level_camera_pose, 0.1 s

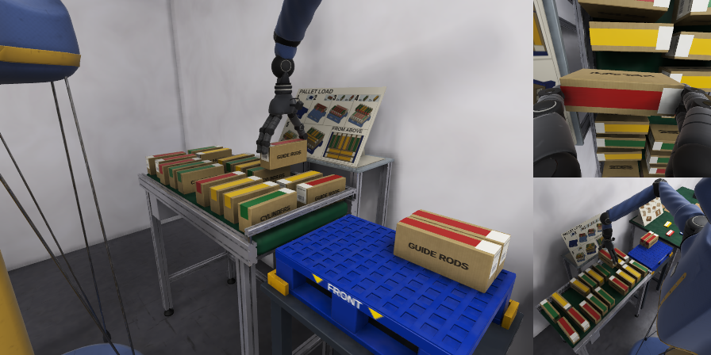R 58 198 1027, 1 100 1, -79 1 -61, 152, tips 0 -99 172, 15 97 173, -15 97 173. Base. Camera 372, -1 30 96, 100 2 0
R514549507501600501421501439152t500500500i500500500m500500500 B500500500

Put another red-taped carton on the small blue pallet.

R520543498500600500411500454152t500529510i500476509m500476508
